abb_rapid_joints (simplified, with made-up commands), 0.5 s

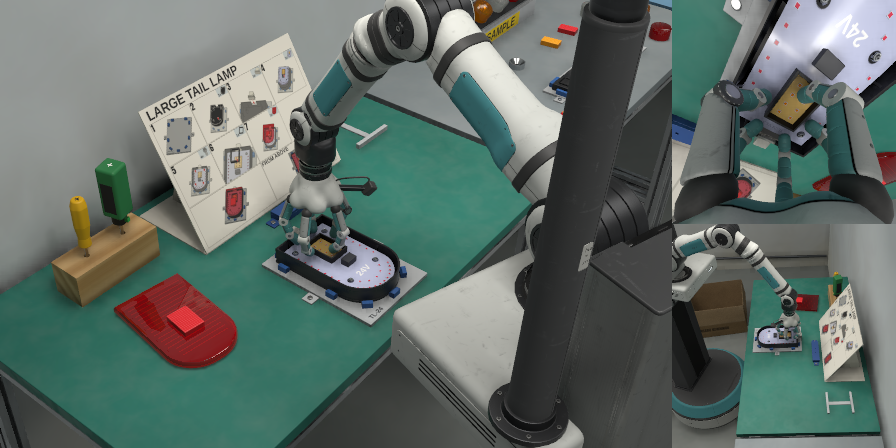R joints -3 58 86 0 38 -87, 639 26 48, -4 0 -100, 0 100 0, 57, tips 0 -37 146, 36 -12 147, 21 30 146, -21 30 147, -34 -12 147. Torso joints 780. Base. Camera -496 745 1140, 65 -44 -62, -55 -84 2
MoveAbsJ [-2.5,57.5,86.3,0.1,38.3,-87.4], v10, fine, tool0;
g_MoveTo 56.8;
Set_thumb [0.0,-36.6,146.2];
Set_index [36.4,-11.9,147.3];
Set_middle [21.4,29.6,146.2];
Set_ring [-20.6,29.5,146.9];
Set_little [-34.4,-11.9,146.6];
Set_torso [780.2];
Set_base [0.0,0.0,0.0];

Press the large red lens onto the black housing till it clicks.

MoveAbsJ [-8.1,48.2,98.3,0.2,26.4,-90.5], v150, fine, tool0;
g_MoveTo 68.7;
Set_thumb [0.0,-42.1,146.2];
Set_index [40.9,-12.8,146.8];
Set_middle [24.6,33.8,146.2];
Set_ring [-25.5,34.7,147.2];
Set_little [-40.6,-13.2,146.7];
